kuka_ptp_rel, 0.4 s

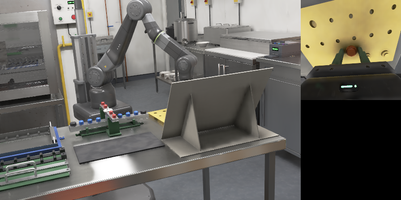R joints -35 46 82 0 52 45, 533 249 28, 0 0 -100, 19 98 0, 46. Torso joints 470. Base. Camera 1858 -686 524, -85 47 -26, 50 86 -8

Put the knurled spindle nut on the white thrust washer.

PTP_REL {A1 -0.07, A2 -0.02, A3 0.04, A4 -0.02, A5 0.07, A6 0.09}
GRIP(0.0)
